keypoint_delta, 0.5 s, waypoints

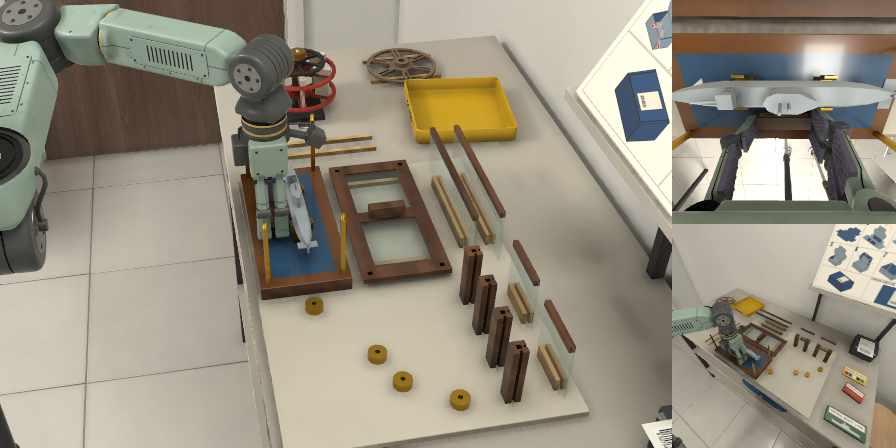R -99 835 1071, 0 100 0, 18 0 -98, 63. Base. Camera 891, 0 62 78, 100 0 0

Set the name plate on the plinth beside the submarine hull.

R500505500497501510503501490
